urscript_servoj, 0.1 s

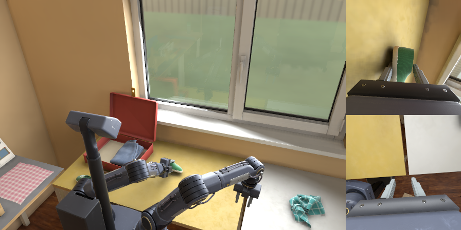R joints -65 -14 -99 84 -26 85 -36, 279 -542 203, 0 10 -100, 1 -100 -10, 44. L joints -77 79 -57 108 0 -21 147, 554 -58 38, 85 -13 -51, 52 0 86, 53. Torso joints 419. Base. Camera -674 -630 1245, 78 35 -52, 39 -92 -3
servoj([-1.1317, -0.2513, -1.7334, 1.4690, -0.4524, 1.4811, -0.6247]) # right
rq_move(153) # right
servoj([-1.3374, 1.3823, -0.9958, 1.8876, -0.0014, -0.3634, 2.5621]) # left
rq_move(133) # left
set_torso([0.419])
set_base([0.000, 0.000, 0.0000])

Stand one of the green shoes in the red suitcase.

servoj([-1.1326, -0.2515, -1.7336, 1.4679, -0.4526, 1.4824, -0.6245]) # right
servoj([-1.3327, 1.3824, -0.9880, 1.8862, -0.0055, -0.3585, 2.5623]) # left
rq_move(115) # left
set_base([0.000, 0.000, -0.0001])
